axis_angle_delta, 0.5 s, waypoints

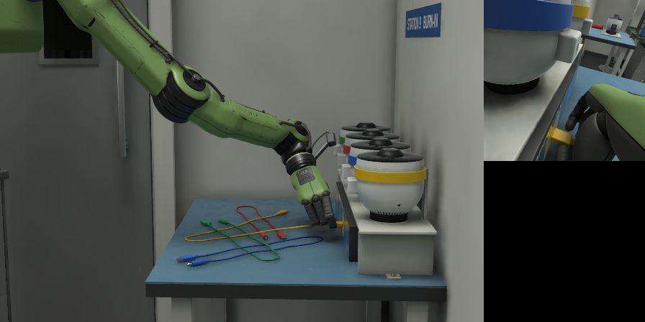R 322 -648 24, 16 -36 -92, -91 -42 1, 13, tips 17 28 107, 17 67 108, 6 44 70, -10 40 64. Base. Camera -1112 -1222 406, 87 48 -16, 48 -88 -1

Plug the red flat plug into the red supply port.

position: -1.2 2.3 2.7; rotation: -0.76 0.65 0.01 3.6; gripper: 1.2; thumb: 0.0 0.0 0.0; index: 0.0 -0.1 0.0; middle: 0.0 0.0 0.4; ring: 0.0 0.0 0.2
base: 0.0 0.0 0.0
